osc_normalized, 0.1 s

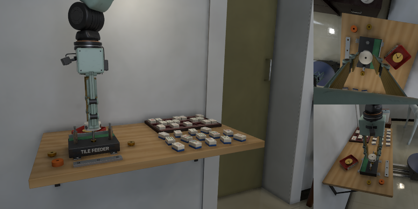R 706 611 115, 0 0 -100, 100 0 0, 55. Camera -105 684 312, 92 -36 -18, -36 -93 0

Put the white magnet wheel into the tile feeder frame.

[0.000, 0.000, -0.015, 0.000, 0.000, 0.000, 0.46]
